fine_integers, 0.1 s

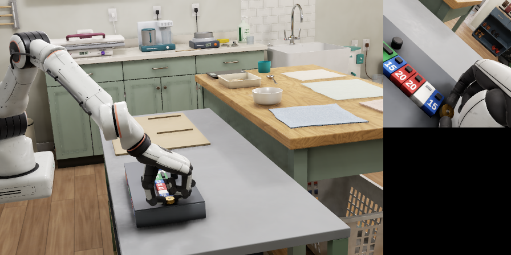R 523 -497 52, -1 1 -100, 99 16 -1, 8, tips 23 45 154, 25 86 156, 9 62 99, -14 57 88, -30 57 79. Base. Camera 334 -1684 605, 20 94 -27, 97 -23 -5
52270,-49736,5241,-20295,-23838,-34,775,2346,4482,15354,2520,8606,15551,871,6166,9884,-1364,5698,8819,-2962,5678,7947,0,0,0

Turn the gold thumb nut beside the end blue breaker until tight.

52226,-49700,5287,-21746,-22600,76,0,2636,6267,14651,2800,6961,14743,871,6165,9492,-1363,5747,8421,-2920,5710,7650,-4,1,3
